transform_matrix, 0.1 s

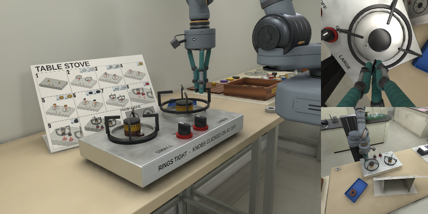R 445 64 156, 0 0 -100, 97 25 -1, 10. Camera -94 811 356, 68 -69 -27, -72 -69 -5
matrix: -0.252 0.968 -0.005 0.445 0.968 0.252 -0.003 0.064 -0.001 -0.005 -1.000 0.156; gripper: 0.010

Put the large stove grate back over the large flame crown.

matrix: -0.253 0.968 -0.001 0.445 0.968 0.253 0.002 0.065 0.003 0.000 -1.000 0.155; gripper: 0.000
